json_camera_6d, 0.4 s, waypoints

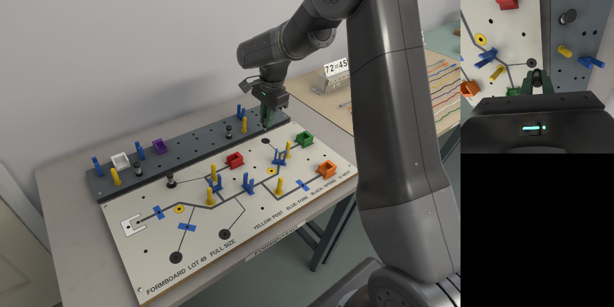R 111 -100 866, -2 72 69, -55 -59 59, 16. Base. Camera 591, 2 -72 -69
{"arm": {"position": [0.111, -0.100, 0.866], "rotation": [-0.833, 0.374, -0.408, -0.553, -0.585, 0.593], "gripper": 0.016}, "base": [0.000, 0.000, 0.000]}

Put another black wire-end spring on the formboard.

{"arm": {"position": [0.114, -0.071, 0.873], "rotation": [-0.833, 0.372, -0.409, -0.552, -0.582, 0.596], "gripper": 0.000}, "base": [0.000, 0.000, 0.000]}
